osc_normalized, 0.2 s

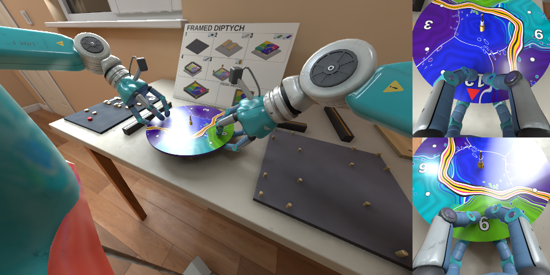R 364 206 904, -15 70 -70, 81 -32 -49, 18, tips 0 -10 119, 16 0 123, 0 21 123, -21 0 122. L 309 382 904, 28 -67 -69, -47 -72 51, 19, tips 0 11 121, 16 0 124, 0 -21 123, -21 0 123. Base. Head 42 39. Camera 140 57 1107, 58 52 -63, 67 -74 0

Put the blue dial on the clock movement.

[0.000, 0.000, 0.000, 0.000, 0.000, 0.000, 0.38, 0.000, -0.123, 0.025, 0.157, 0.000, 0.039, 0.000, 0.125, 0.031, -0.121, 0.000, 0.031, 0.000, 0.000, 0.000, 0.000, 0.000, 0.000, 0.68, 0.000, 0.031, 0.010, 0.067, 0.000, 0.025, 0.000, -0.065, 0.021, -0.063, 0.000, 0.018, 0.000, 0.000, 0.000, 0.000, 0.000]
